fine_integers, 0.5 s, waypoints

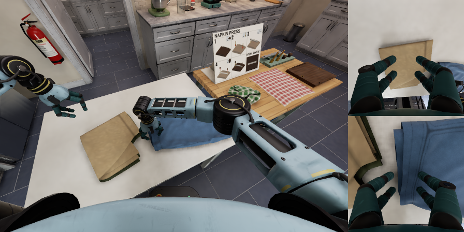R 418 120 41, 0 0 -100, 42 -91 0, 47, tips 19 -32 131, 19 31 131, -19 31 131, -19 -31 131. L 456 437 201, 10 -15 -98, 57 -81 18, 38, tips 19 27 131, 19 -27 131, -19 -27 131, -19 27 131. Base. Head 0 54. Camera 126 3 612, 58 0 -81, 0 -100 0
41811,11992,4052,30656,6747,-64,4682,1875,-3158,13103,1857,3144,13108,-1857,3125,13099,-1857,-3124,13115,45646,43682,20067,28317,8945,810,3835,1857,2728,13093,1857,-2727,13091,-1857,-2744,13105,-1857,2739,13111,0,0,0,2,9488

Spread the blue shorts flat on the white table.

41829,12015,1955,30653,6772,-51,4727,1875,-3181,13106,1857,3183,13113,-1857,3164,13103,-1857,-3163,13120,45649,43688,20062,28313,8944,809,3808,1857,2739,13093,1857,-2749,13091,-1857,-2682,13105,-1857,2719,13110,-1,0,1,-22,9484
